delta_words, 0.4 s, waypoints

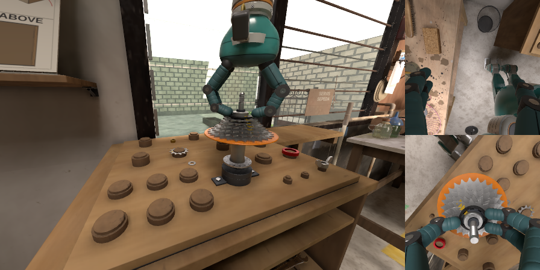R 70 39 255, -2 100 0, -93 -2 36, 34, tips 0 -26 130, 12 25 131, -12 25 131. L -419 -181 -101, 0 100 0, 87 0 50, 126, tips 0 75 145, 12 -74 147, -12 -74 147. Base. Head -30 16. Camera 179, 0 27 96, 100 0 0

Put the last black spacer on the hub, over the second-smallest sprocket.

R right 0 tipaway 1 open 6t500497499i500503500m500504500 L right 0 B500500500
